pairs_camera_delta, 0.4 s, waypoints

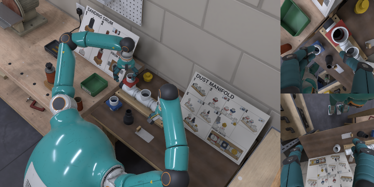R 92 150 1372, -4 64 76, -62 -62 49, 126, tips 0 -75 146, 12 74 147, -12 74 147. L -80 -81 1751, -8 64 77, 99 0 10, 64, tips 0 41 145, 12 -39 147, -12 -40 147. Base. Camera 1478, 4 -65 -76

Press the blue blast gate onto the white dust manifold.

R: position x=+0 y=+0 z=+0 | L: position x=-66 y=+86 z=+28 rotation rx=-1.6 ry=+13.5 rz=+15.3 grip=+1 thumb thumb_x=+0 thumb_y=+0 thumb_z=+0 index index_x=+0 index_y=+0 index_z=+0 middle middle_x=+0 middle_y=+0 middle_z=+0
